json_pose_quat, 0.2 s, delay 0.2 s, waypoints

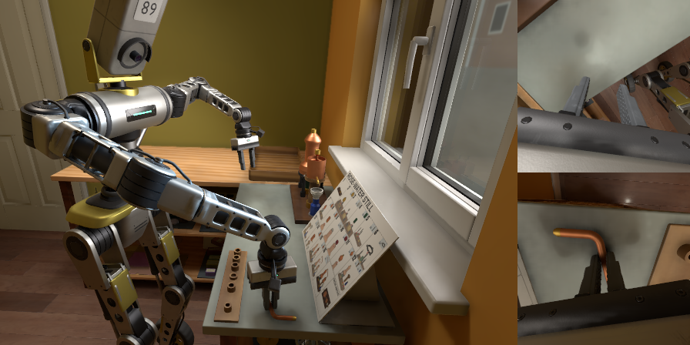R 541 -115 12, 0 0 -100, -83 -56 0, 10. L 273 397 173, 18 -10 -98, -48 -88 0, 41. Base. Camera 695 -657 579, -31 88 -36, 94 34 2
{"right": {"position": [0.541, -0.115, 0.012], "rotation": [0.001, 0.884, -0.468, 0.002], "gripper": 0.010}, "left": {"position": [0.273, 0.397, 0.173], "rotation": [0.026, 0.964, -0.245, 0.097], "gripper": 0.041}, "base": [0.000, 0.000, 0.000]}

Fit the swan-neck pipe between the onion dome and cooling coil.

{"right": {"position": [0.536, -0.106, 0.070], "rotation": [0.017, 0.847, -0.530, -0.022], "gripper": 0.000}, "left": {"position": [0.318, 0.381, 0.172], "rotation": [-0.054, 0.940, -0.304, 0.146], "gripper": 0.027}}
